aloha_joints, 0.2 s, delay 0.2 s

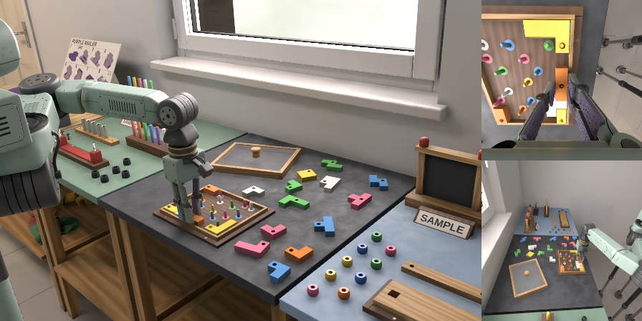R joints -63 99 86 136 81 86 17, 558 -34 38, 0 0 -100, -100 0 0, 20. Torso joints 604. Base. Camera -33 -834 590, 63 66 -40, 70 -71 -8
[-1.098, 1.730, 1.500, 2.368, 1.405, 1.503, 0.300, 0.17, 0.604, 0.000, 0.000, 0.000]

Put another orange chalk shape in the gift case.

[-1.098, 1.727, 1.509, 2.370, 1.414, 1.499, 0.299, 0.12, 0.604, 0.000, 0.000, 0.000]
